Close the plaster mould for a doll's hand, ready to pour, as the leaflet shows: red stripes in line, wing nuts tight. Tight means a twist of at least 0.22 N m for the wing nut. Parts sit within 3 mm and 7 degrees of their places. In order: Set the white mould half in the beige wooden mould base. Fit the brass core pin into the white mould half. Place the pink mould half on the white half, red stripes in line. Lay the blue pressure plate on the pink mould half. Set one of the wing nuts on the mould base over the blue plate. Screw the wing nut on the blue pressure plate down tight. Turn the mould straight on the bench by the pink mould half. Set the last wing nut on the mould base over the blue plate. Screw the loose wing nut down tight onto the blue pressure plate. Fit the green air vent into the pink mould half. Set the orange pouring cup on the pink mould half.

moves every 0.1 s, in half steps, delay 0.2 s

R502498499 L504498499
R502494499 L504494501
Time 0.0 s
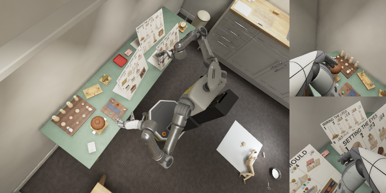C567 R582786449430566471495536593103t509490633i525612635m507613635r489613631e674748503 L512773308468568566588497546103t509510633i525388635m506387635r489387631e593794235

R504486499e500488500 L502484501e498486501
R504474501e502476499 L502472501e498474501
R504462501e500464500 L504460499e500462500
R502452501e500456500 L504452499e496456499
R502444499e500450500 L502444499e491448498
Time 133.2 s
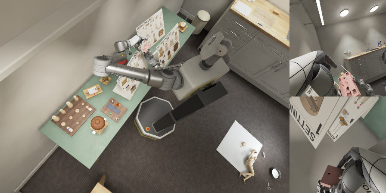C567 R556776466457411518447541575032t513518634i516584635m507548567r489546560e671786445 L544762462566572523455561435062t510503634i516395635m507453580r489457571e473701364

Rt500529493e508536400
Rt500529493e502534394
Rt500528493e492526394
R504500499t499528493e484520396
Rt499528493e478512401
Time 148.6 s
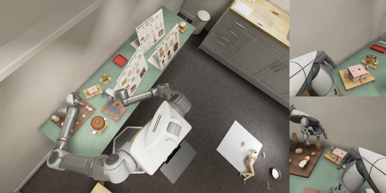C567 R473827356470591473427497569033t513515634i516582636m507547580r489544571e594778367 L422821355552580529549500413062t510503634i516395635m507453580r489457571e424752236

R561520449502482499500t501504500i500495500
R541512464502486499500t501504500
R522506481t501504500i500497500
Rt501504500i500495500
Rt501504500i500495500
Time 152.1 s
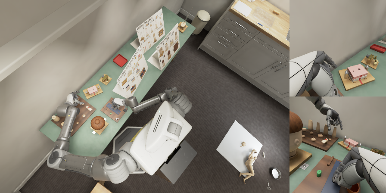C567 R491839341475592471416494553000t517543634i519553635m507548569r489546562e610779361 L422821355552580529549500413062t510503634i516395635m507453580r489457571e424752236

R519508487t503528487
R520508487t503527488
R522508486t503527488
R522510486t503526488
R522510486t503526488
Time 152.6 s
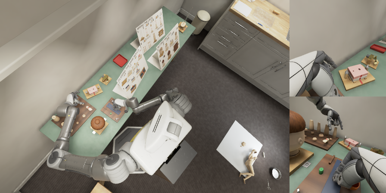C567 R493839339474592471416493553000t518545634i519554635m507548568r489547560e612779359 L422821355552580529549500413062t510503634i516395635m507453580r489457571e424752236

R522510486t503526488
R523510488t503526488
R523510488t503526488
R522512486t503525488
R524512485t503525488
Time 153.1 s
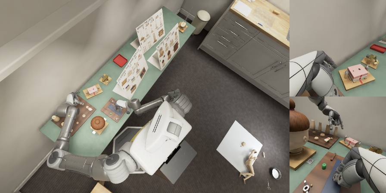C567 R497839336474592471416493553000t518546633i519555636m507548568r489547560e616779357 L422821355552580529549500413062t510503634i516395635m507453580r489457571e424752236

R524512485t503525488
R525512487t502525488
R525512487t502525488
R521512488t502525488
Rt502524488
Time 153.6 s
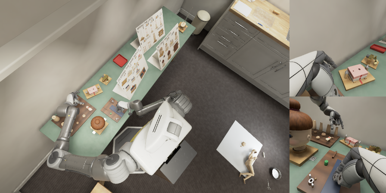C567 R501839334474592471416493553000t518547633i519556636m507548568r489547560e620779354 L422821355552580529549500413062t510503634i516395635m507453580r489457571e424752236

Rt502524488
Rt502524489
Rt502524489
R504492498499500498500t502524489
R507482497t502524488
R505470496t503526488
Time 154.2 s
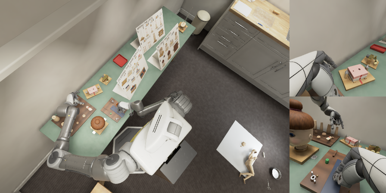C567 R503839333474592471416493553000t518547633i519556636m507548568r489547560e622779353 L422821355552580529549500413062t510503634i516395635m507453580r489457571e424752236

R505464496t503526488
R501468497t503526488
R502484499t503526488
Rt503526488
Rt503526488
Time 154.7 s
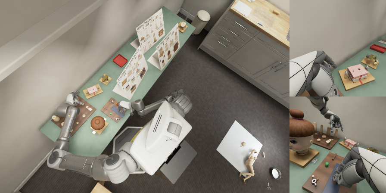C567 R503832333475592471416494553000t518545634i518555636m507548568r489547560e623778356 L422821355552580529549500413062t510503634i516395635m507453580r489457571e424752236

Rt505522490i505475488m500501498r500501499
Rt503513494i503484493m500501497r500501498
Rt501504498i502493498r500501498
Rt500500499i498498499m500500501r499500500
Ri494500499m500499504r500499503
Rm500498505r500498504
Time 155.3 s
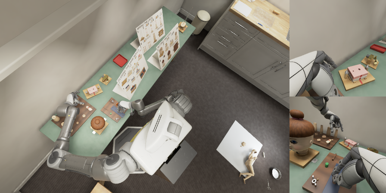C567 R503832333475592471416494553000t518544634i523555636m507549565r489547559e623777356 L422821355552580529549500413062t510503634i516395635m507453580r489457571e424752236

Rm500499505r500498504
Rt501504498r500499503
Ri500501500m500500502
Rt500498500i499510503m500500502
Rt497483503i498526505m500499503r500499502
Rt493461502i497548502m500499505r500499504
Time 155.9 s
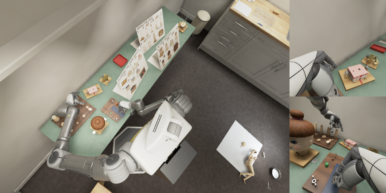C567 R503832333475592471416494553000t517540634i519552635m507548572r489545564e623777356 L422821355552580529549500413062t510503634i516395635m507453580r489457571e424752236

Rt493453498i499546498m500500506r500499505
Rm500500505r500499505
Ri500517496
Rt499494499
hold
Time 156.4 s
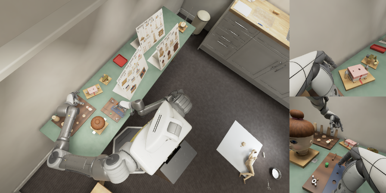C567 R503832333475592471416494553065t509495634i517605636m507547579r489544569e623778356 L422821355552580529549500413062t510503634i516395635m507453580r489457571e424752236

hold
R502488499500508500500t501505501i500498501
R501478497499518498500t502509501i500495502
R501484497499536498500t502512501i500491501e497528444
R501496497499550498500t502511501i500489501
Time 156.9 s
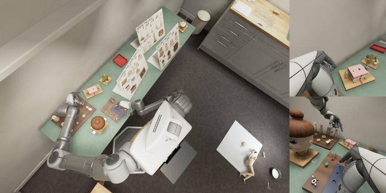C567 R503831333474592471417494555073t509490633i517613634m507547580r489543571e623778355 L422821355552580529549500413062t510503634i516395635m507453580r489457571e424752236

R502506495498560496500t502511499i500490500
R502508495498566496500t502511496i499491499
R500508496500568496500t503510492i500490495e463542372
R500508496500568496500t503510490i500490492e452532381
R498510496500566496500t501503495i500490490e442526388
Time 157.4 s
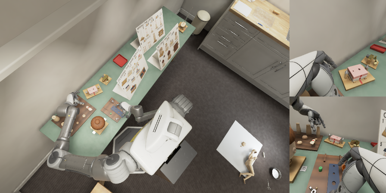C567 R503830333466592482448498585047t512509633i516597636m507547580r489543571e621788331 L422821355552580529549500413062t510503634i516395635m507453580r489457571e424752236

R500510496498566496500t501503496i500496495e434518391
R500510496498566496500t500501499i500499499e428512401
R498508496501566497500t500505501i501496501m500500499r500500499e421504410
R498508495500564496500t500498502i500499498m499500500r500500501e418500423
R498506496498558496500t500500498i500499497e422500452
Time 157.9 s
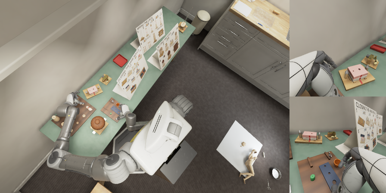C567 R503832333464593499498500600032t514517624i516584626m507547580r489543571e608793303 L422821355552580529549500413062t510503634i516395635m507453580r489457571e424752236

R499506498498546496500t500505499i500495498m500500499r500500499e438502488
R500504500499532498500t500500499i500500499m501500500r501500500e457502510
R502500499500518500500t500503500i500497499r500500499
Rt500498499i500503500m500500501r500500501
R502500499 L504498498
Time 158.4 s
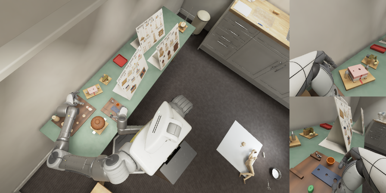C567 R502834333470594515547501588026t515521624i517580624m507547579r489543571e592793293 L421821355552580529549500413062t510503634i516395635m507453580r489457571e424752236

hold
R501502502e494502511
R495518504e491506528
R491534509e487506539
R492538508500500500500e487504530
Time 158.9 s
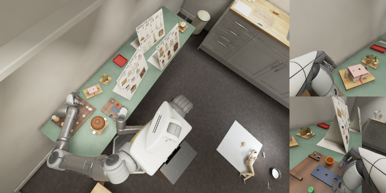C567 R502835333470594516550501587029t515519623i517582624m507547580r489543572e591794294 L422821355552580529549500413062t510503634i516395635m507453580r489457571e424752236

R497534503e491502515
R500520500e496500506
hold
hold
Rt500499500i499500500
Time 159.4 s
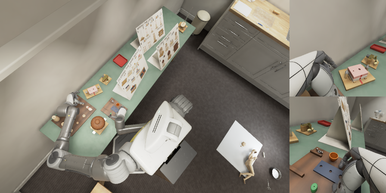C567 R500842334471594517550500587029t515519622i517583624m507547580r489543572e589794300 L422821355552580529549500413062t510503634i516395635m507453580r489457571e424752236

Rt500502500i499498500
Rt501505500i500495500
Rt501504500
Rt501504500
R504502498t501503500i501495500
Rt501503500
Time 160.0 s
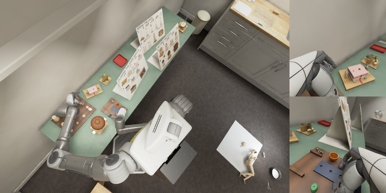C567 R500843334471594517550500587025t515523622i516581623m507547580r489543572e589794300 L422821355552580529549500413062t510503634i516395635m507453580r489457571e424752236

Rt500498500i501495500
Rt499500500i500499500
Rt500504499i500495499m500500499r500500499
Rm500500498r500500498
Ri500495499m500500497r500500497
Rt500504500i501495499
Rt500504500
Rt500504500m500500499
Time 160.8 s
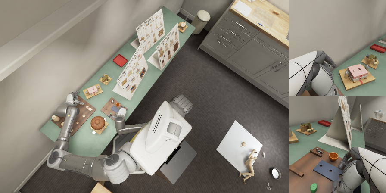C567 R500843334471594517550500587021t516525622i517579623m507547579r489543570e589794300 L422821355552580529549500413062t510503634i516395635m507453580r489457571e424752236

R502494499t500504499i500495499
R502486499t500504499r500501499
R502480499t500504499i500494499
R502478499t500505499i501495499
R502478499t500506499i501494499m500500498r500500499
R503478501t500507499i501493499m500500497r500500498
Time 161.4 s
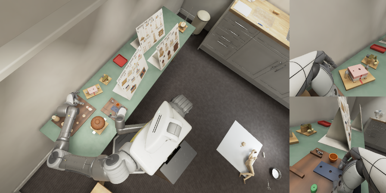C567 R500841334471594516550501587019t516526622i517577623m507547577r489544568e589794299 L422821355552580529549500413062t510503634i516395635m507453580r489457571e424752236

R503480501t500508499i501492498m500500497r500501497e494502511
R502480499t500509498i501491497m500500497e495502518
Rt500510497i501489496r500501497e496502515
Rt501511497i502488496m500501498
R503498501t500512497m500501498r500500498
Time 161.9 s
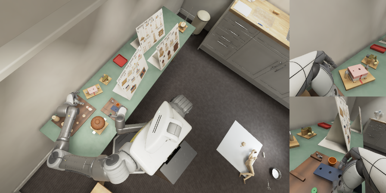C567 R500835334470594516550501587019t516527623i517577624m507547573r489545565e589795301 L422821355552580529549500413062t510503634i516395635m507453580r489457571e424752236

Rt500513497i502487496m500501498
Rt500513496i502486495m500501498r500501498
Rt500513496m500500498
Rt500514496m500500498
R503498501t500514496
Rt500513496r500500499
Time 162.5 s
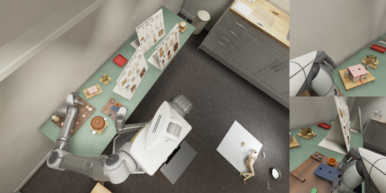C567 R500835334471594516550501587019t516527623i517577624m507548569r489546561e589795301 L422821355552580529549500413062t510503634i516395635m507453580r489457571e424752236

Rt500513496
Rt500513496
Rt500514496
R503488501t500514496
R501466502t500514496
R483454516501490502500t500513496
R452456541500474504500t500513496e478502554
R427464563501458506500t500514496e474502586
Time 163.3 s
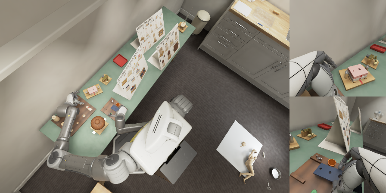C567 R500833334471594516550501587019t516527623i517577624m507548568r489546560e589795301 L422821355552580529549500413062t510503634i516395635m507453580r489457571e424752236

R414472573501452508500t500515496i502485495e474498599
R409478577500448509500t501518494i503482493e475492607
R408480578500446511500t501520493i504480492e475480636
R408484578500446511500t501523492i504477490e475470647
R408488580500448511500t502526491i504475489e473466621
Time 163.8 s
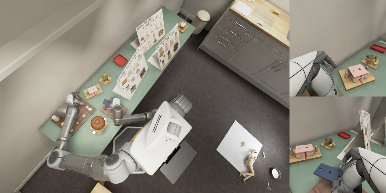C567 R481824349463593505517502598019t516527623i517577624m507548568r489546560e582794321 L422821355552580529549500413062t510503634i516395635m507453580r489457571e424752236

R407492581500446511500t502527490i504473488e469462599
R407494581500446511500t502528489i504473487e464456597
R410498577499448512500t502528489e458448597
R411500576499450512500t502528489e452440594
R431506561500460509500t502528489
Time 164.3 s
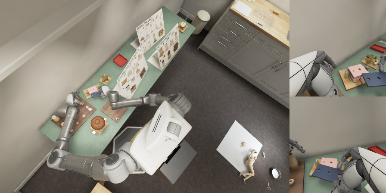C567 R456822368458590486470501595019t516527623i520577624m507548568r489546560e574785351 L422821355552580529549500413062t510503634i516395635m507453580r489457571e424752236

R459516540501476506500t502528489i505472486
R486520517500490504500t502528489
R498512505t502528489
Rt502526490i505475488
Rt501521493i504480492m500501499r500501499
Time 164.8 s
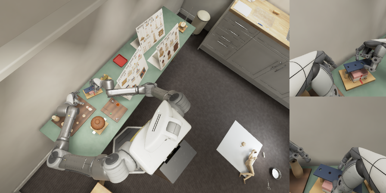C567 R440825380459587473443499582019t516527623i517577624m507548568r489546560e564775365 L421821355552580529549500413062t510503634i516395635m507453580r489457571e424752236

Rt500515495i502485494m500501498
R503504501499500503500t500514496i502486495m500500499
R504512500498500505500t500513496
R504518500496502506500t500514496m500500501r500499501
R504518498t500514496m500500501
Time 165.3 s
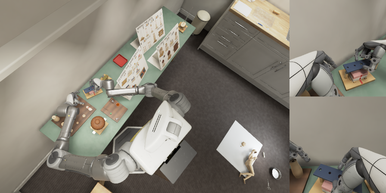C567 R440826380459587473444499583020t516527623i517577624m507549567r489547559e564776364 L422821355552580529549500413062t510503634i516395635m507453580r489457571e424752236

R501516497t500514496
R502516499t500514496
R502510499t500514496
Rt500514496
Rt500514496
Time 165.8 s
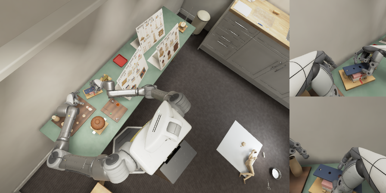C567 R440831380456585472444499583019t516527623i517577624m507549567r489546560e564778362 L422821355552580529549500413062t510503634i516395635m507453580r489457571e424752236

Rt500514495
Rt500514495
Rt500514496
R503500501t500513496
R503504501t500514496
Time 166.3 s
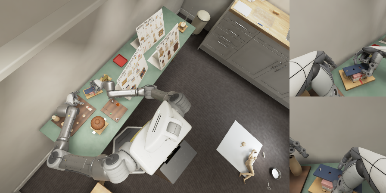C567 R440832380456585472444499583019t516527623i517577624m507549568r489546560e564778361 L422821355552580529549500413062t510503634i516395635m507453580r489457571e424752236

R502506499t500514496
Rt500514496
Rt500514496
Rt500514496
Rt500514496
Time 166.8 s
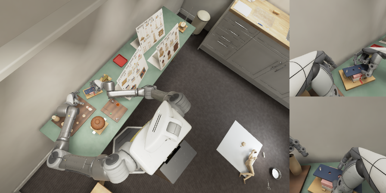C567 R440833380456585472444499583019t516527623i517577624m507549568r489546560e564778361 L422821355552580529549500413062t510503634i516395635m507453580r489457571e424752236

Rt500510497i502490497
Rt500504499i501496499
Rt500499500i500501500
hold
Rt500498500
Rt499496500i499503500m500499503r500499502
Rt499494499i499505499m500498507r500499506
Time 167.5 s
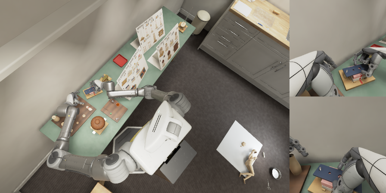C567 R440833380456585472444499583020t516526623i518577624m507549568r489546560e564778361 L422821355552580529549500413062t510503634i516395635m507453580r489457571e424752236

Rt499494499i499505500m500498508r500499507
Ri499503499m500499508r500499506
Rm500500506r500499505
Rr500499504
R504486500r500499503
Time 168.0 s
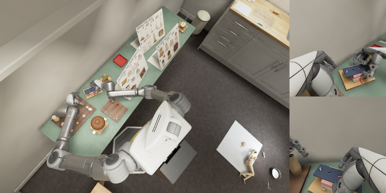C567 R440833380456585472444499583029t515519622i516583624m507546576r489545567e564778361 L422821355552580529549500413062t510503634i516395635m507453580r489457571e424752236

R504472500
R507466501
R508470503e505488522
R508480503
hold
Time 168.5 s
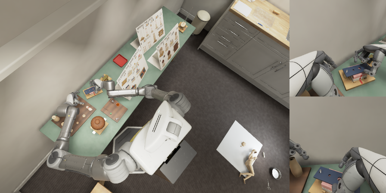C567 R441829380456585472444499583029t515519622i516583623m507547580r489543571e565777362 L422821355552580529549500413062t510503634i516395635m507453580r489457571e424752236

hold
hold
hold
R502478499 L513498494502510504500t500498500i500502500
R502452499 L525498491504524509500t501495500i500505500
R502422499 L537496486506542515500t501492500i500508500
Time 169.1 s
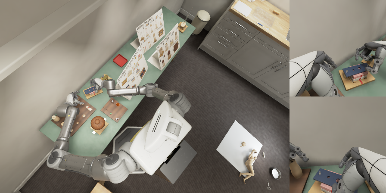C567 R441826381456585472444499583029t515519622i516583623m507547580r489543571e566776364 L422821355552580529549500413062t510503634i516395635m507453580r489457571e424752236

R502400499 L547496482509554520500t501490500i500510500
R511386504498496501500e505458555 L554496478510562522500t502490500i500511500
R521384508498488501500 L559496476510564522500t502489500i500511500
R546404521496476502500 L561496475511566519500t502489500i500511500
R570426535494462501500 L563498474513566519500t502490500i500511500
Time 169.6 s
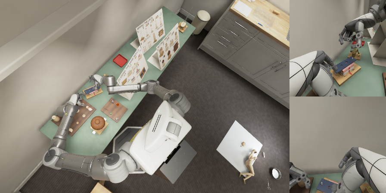C567 R442806381456585471444499583030t514519622i516583623m507547580r489543571e568771372 L430822351548586516513510401045t512492634i516407635m507453580r489457571e421746238

R579462555492448501500 L561498475514564518500t501491500i500511500
R573484571491440504500 L559498476516564517500t501493500i500511500
R545502587491444504500e515378579 L555500476515560515500t501493500i500511500
R516506600493452503500e462414547 L550502476515558513500t501492500i500506500
R497520587493460503500 L551502473516558511500t501491501i500506500
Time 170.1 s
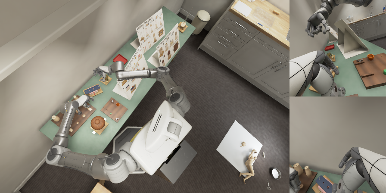C567 R457792390468583454418501558030t514519622i516583623m507547580r489543571e584750394 L445822344537593502456520412022t514477634i516424636m507453580r489457571e423749241

R492544560495470504500 L555504471518562512500t500499500i501505499
R494564536497480503500 L559504470520564511500t500491497i502515496m500500497r500499498e511504530
R499574518500488500500 L562502468522566510500t500499500i500501500m500501500r500500501e510502533
R503572507 L561504469523566507500t500498500i499500500m500500501r500500501e512504532
R503572501 L559504470522566506500t500490498i501506498m500500499r500500499
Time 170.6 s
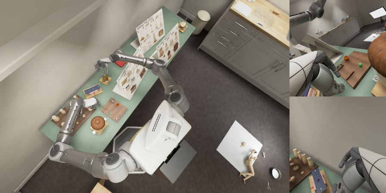C567 R459801409482579441404500529030t514519622i516583623m507547580r489543571e571742397 L458823338526596501416523451007t516468634i517437634m507453580r489457571e425751246

R502564499 L559506470522566506500t500500501i499496501m500499500r499500500
R501552497 L556506469523566503500t500501501r500500501
R501534497 L556506469524566500500r500500501
R501516497 L556508469524566500500
R501502497500500500500 L559508470524566500500i500499500m500501500
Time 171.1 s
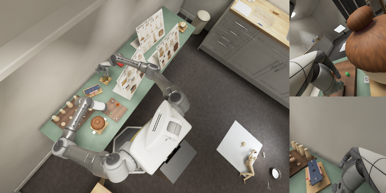C567 R459819410484579441404500527030t514519622i516583623m507547580r489543571e560748390 L473825330523597508403522510003t516464634i517436635m507452580r489457571e428753251

R503496497 L557508470523566498500e516504537
L553508472522564495500e516504537
L551510471521564493500e517506534
L551510471523562492500
L549510472521560493500
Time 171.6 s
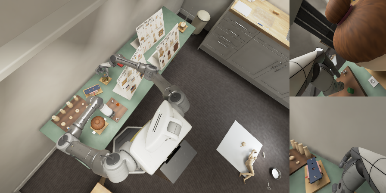C567 R459821410484579441404501527030t514519622i516583623m507547580r489543571e559749389 L488828323531594514426515566005t516465634i517434635m507453580r489456571e432755258

L542508477516552493500
L532506484513540494500
L519502489509524496500
hold
hold
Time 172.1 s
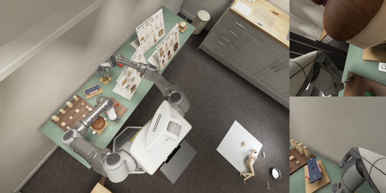C567 R459821410484579441404501527030t514519622i516583623m507547580r489543571e559749389 L499830318544589511467504594005t516465634i517434635m507453580r489456571e436757264

hold
hold
hold
R500494496 L498500496
hold
R500496496
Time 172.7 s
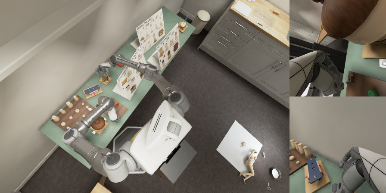C567 R459821410484579441404501527030t514519622i516583623m507547580r489543571e559749389 L500830317545589511471503596005t516465634i517434635m507453580r489456571e436757264

hold
hold
L511518500
L518534501
L516540502
L507534501
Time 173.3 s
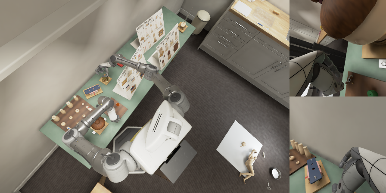C567 R459821410484579441404501527030t514519622i516583623m507547580r489543571e559749389 L500832317545589511471503596005t516465634i517434635m507453580r489456571e437758264

L502522499
hold
hold
hold
Lt501496500i500503500
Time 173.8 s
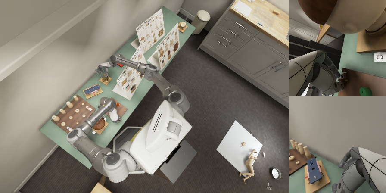C567 R459821410484579441404501527030t514519622i516583623m507547580r489543571e559749389 L503839318545589511471503596005t516465634i517434635m507453580r489456571e441761266

Lt501495500i500505500
Lt501495500
Lt501495500i501505500
Lt501495500i501505500
Li501505500
Lt500499499
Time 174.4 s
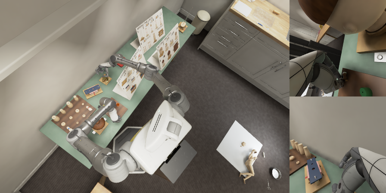C567 R459821410484579441404501527030t514519622i516583623m507547580r489543571e559749389 L503839318545589511471503596000t517460634i517439636m507453580r489456571e441761266

Lt501494498i501506498m500500499r500500499
Lt501489496i501510496m500500497r500500497
Lt502486495i502512495m500500496
Lt501487495r500500497
Lt501487496i502513495m500500497r500500497
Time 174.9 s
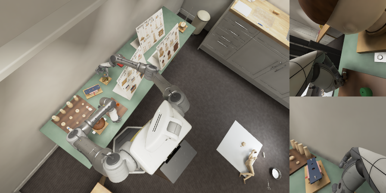C567 R459821410484579441404501527030t514519622i516583623m507547580r489543571e559749389 L503839318545589511471503596000t517458634i518442636m507453579r489456570e441761266

Lt501488496m500500497r500500497
Lt501488496m500500497r500500497
Lt501487496m500500497r500499497
L499488498t501487496m500500497r500499497
L498468501t501487496m500500497r500499497
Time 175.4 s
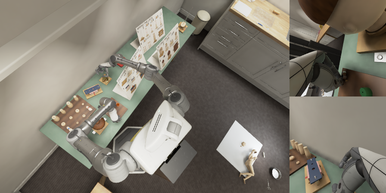C567 R459821410484579441404501527030t514519622i516583623m507547580r489543571e559749389 L503839318545589511471503596000t517457634i518442636m507453574r489456566e441761266

L486456517498488501500t501487495m500500497
L466460546498468501500t501488495m500499497r500499498
L449468568500452500500t501488495
L443474578502446499500t501488496m500499499r500498499e484482498
L442476581502444499500t501488496
